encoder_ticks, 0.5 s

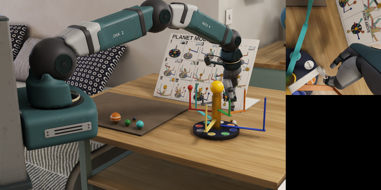R joints -14 70 45 55 -45, 721 155 892, -16 -48 -86, 51 71 -49, 15, tips 15 26 124, 15 68 126, 6 44 74. Torso joints 677. Base. Camera -169 -1032 1372, 40 87 -29, 91 -42 -3
1886,2843,2555,2674,1537,15,15,26,124,15,68,126,6,44,74,677,0,0,2048

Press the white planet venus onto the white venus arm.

1888,2874,2546,2650,1535,15,15,26,124,15,68,126,6,44,74,677,0,0,2048
